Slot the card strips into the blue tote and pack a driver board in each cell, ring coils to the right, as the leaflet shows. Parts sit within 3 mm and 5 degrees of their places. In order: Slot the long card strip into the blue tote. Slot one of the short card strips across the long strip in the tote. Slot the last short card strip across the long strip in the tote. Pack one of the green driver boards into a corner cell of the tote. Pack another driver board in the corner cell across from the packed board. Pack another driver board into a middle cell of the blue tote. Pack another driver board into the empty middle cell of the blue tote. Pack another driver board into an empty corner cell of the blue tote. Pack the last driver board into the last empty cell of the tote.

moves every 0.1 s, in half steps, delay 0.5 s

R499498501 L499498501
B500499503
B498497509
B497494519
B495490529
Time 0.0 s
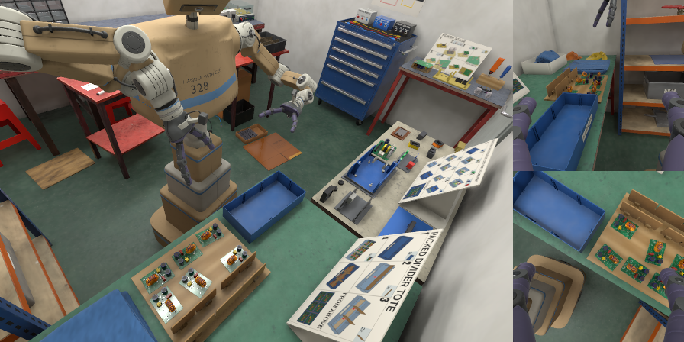C545 R471622377542590489474501404126t500426646i500574647e390550369 L533640462445507417417501556126t500575646i500426647e540638566

B494487538
B493484546
B492481555
B490478563
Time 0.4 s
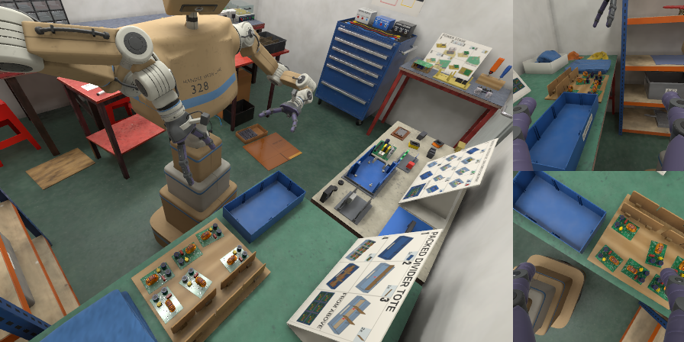C545 R473622377542590490475501403126t500426646i500574647e391550368 L533641463446507416416501554126t500575646i500426647e538638567

B489476570
B489474576
B489473579
B488472582
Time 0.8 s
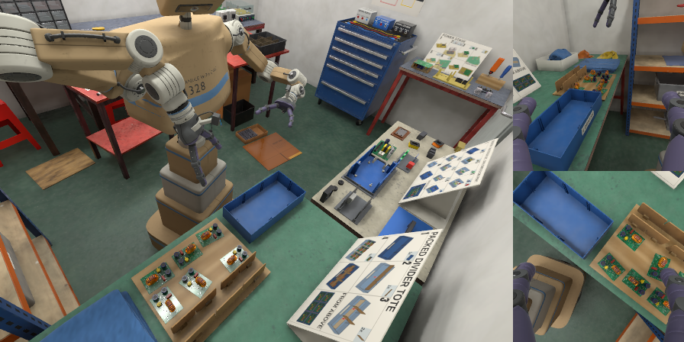C545 R480622377543590495487501401126t500426646i500574647e399550360 L530640470456507410410501544126t500575646i500426647e525638573

B488471585
B488470586
B488470587
B487470586
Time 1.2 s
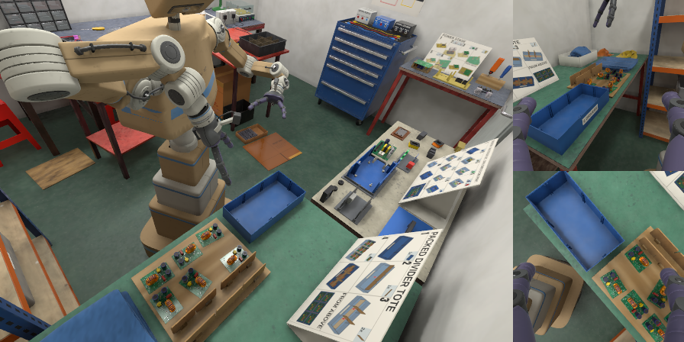C545 R495622381543590505510501401126t500426646i500574647e422550344 L521640482478507403402501522126t500575646i500426647e490638582

B488472582
B489473579
B489475574
B490477567
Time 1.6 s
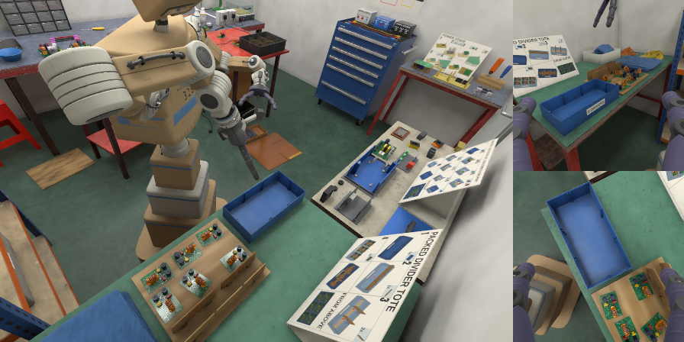C545 R507622387541590514531501405126t500426646i500574647e440550337 L512640492499507400400501501126t500575646i500426647e465638583

B491479560
B492481554
B493485545
B494488534
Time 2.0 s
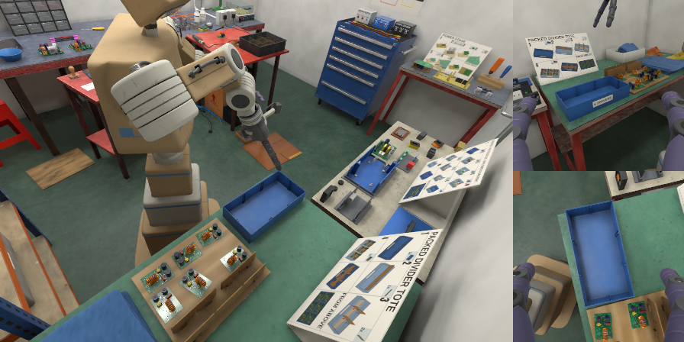C545 R519622396536590523552501415126t500426646i500574647e466550332 L499640499522507403403501478126t500575646i500426647e431638577

B496491526
B498495516
hold
hold
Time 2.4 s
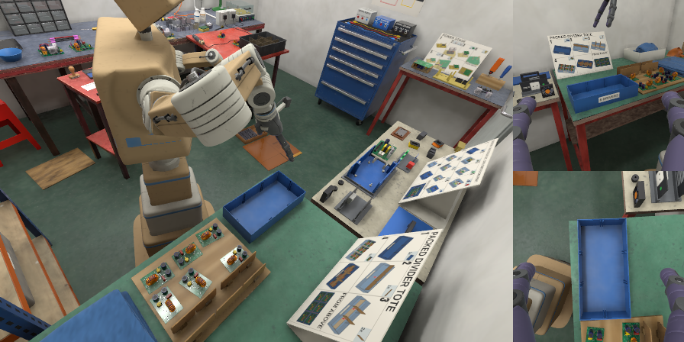C545 R526622405532590529566501425126t500426646i500574647e486550333 L489640503538507408408501462126t500575646i500426647e408638567

hold
hold
hold
hold
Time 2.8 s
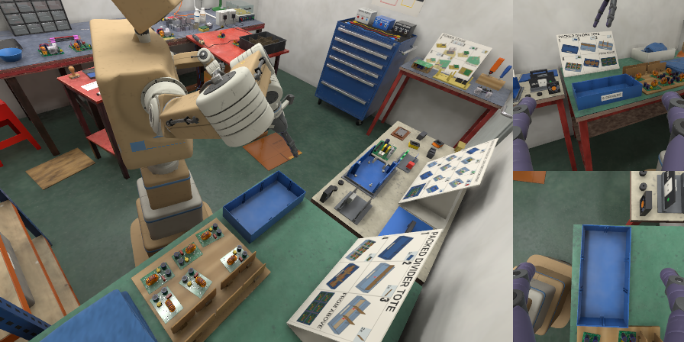C545 R528622408530590531571501429126t500426646i500574647e494550334 L485640504544507411410501456126t500575646i500426647e398638562

hold
L497496500
R497498500e506494503 L497490500e503492500
Re508490503 L497484500e503486500
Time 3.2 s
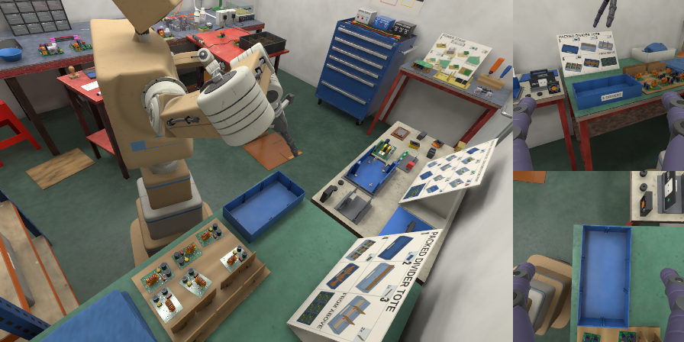C545 R528622408530590531570501429126t500426646i500574647e494550334 L485640504544507411410501456126t500575646i500426647e398638562

Re508488503 L499480499e503482500
Re508488503 L499480499e503482500
Re508486503 L499480499e503482500
Re498474507 L497486500e503486500
Re491472508 L497492500
hold
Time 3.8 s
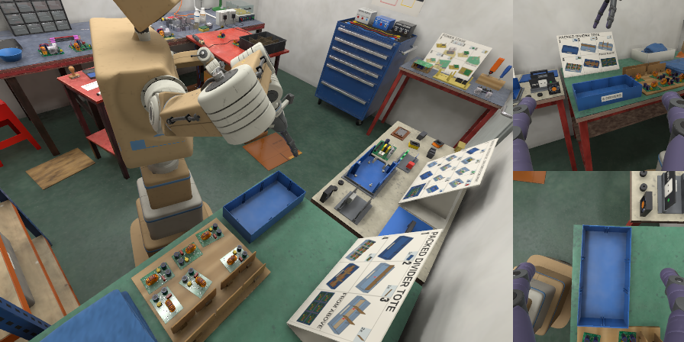C545 R528622409530590531570501429126t500426646i500574647e495549334 L485639504544507411410501456126t500575646i500426647e398636562

hold
hold
R499496499
R499490499e497490503 L499490499
